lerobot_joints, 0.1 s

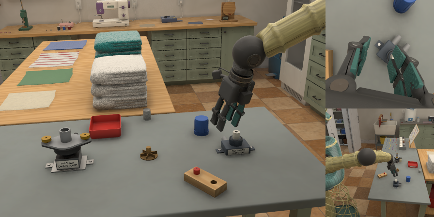R joints 120 34 50 113 88 51 66, 745 -100 120, 31 8 -95, 18 -98 -2, 46. Torso joints 695. Base. Camera -74 411 563, 86 -33 -39, -37 -93 -3
{"j1.pos": 120.1, "j2.pos": 34.3, "j3.pos": 49.6, "j4.pos": 113.1, "j5.pos": 87.6, "j6.pos": 51.1, "j7.pos": 66.0, "grip.pos": 41, "t1.pos": 695.2, "forward.pos": 0.0, "left.pos": 0.0, "turn_left.pos": 0.0}

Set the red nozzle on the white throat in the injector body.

{"j1.pos": 119.8, "j2.pos": 31.5, "j3.pos": 50.2, "j4.pos": 116.6, "j5.pos": 81.7, "j6.pos": 48.9, "j7.pos": 71.5, "grip.pos": 41, "t1.pos": 695.1, "forward.pos": 0.1, "left.pos": 0.0, "turn_left.pos": 0.0}
